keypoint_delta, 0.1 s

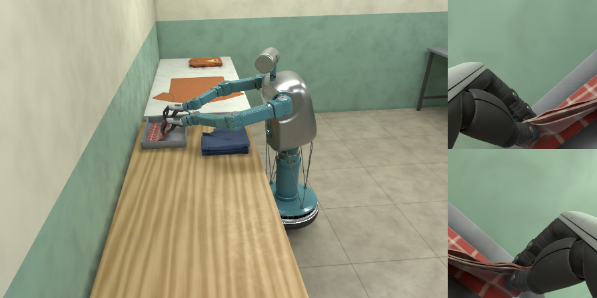R -404 946 2266, -62 79 -5, -78 -62 -6, 1, tips 14 36 126, 20 51 126, 5 52 126. L -386 948 2052, -61 79 -5, 79 62 5, 0, tips 14 -36 126, 21 -52 126, 4 -52 126. Base. Camera 1018, -1 46 89, 100 2 0

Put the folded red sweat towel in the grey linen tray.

R508507501499499500506505501t503524492i499487495m500493497 L507506501501501500508508501t502479493i498514494m500506498 B500500500
